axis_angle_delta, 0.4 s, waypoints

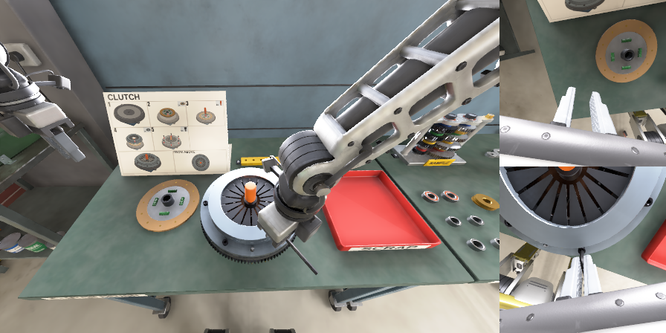R 265 -70 143, 0 0 -100, 60 -80 0, 5. L 419 420 233, -1 0 -100, -34 -94 1, 24. Base. Head 0 45. Camera 121 0 490, 71 0 -71, 0 -100 0

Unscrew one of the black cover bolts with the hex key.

right position: 0.1 -0.2 -0.2; rotation: 0.01 0.01 1.00 13.9; gripper: 0.0
left position: 0.0 0.0 0.0
base: 0.0 0.0 0.0
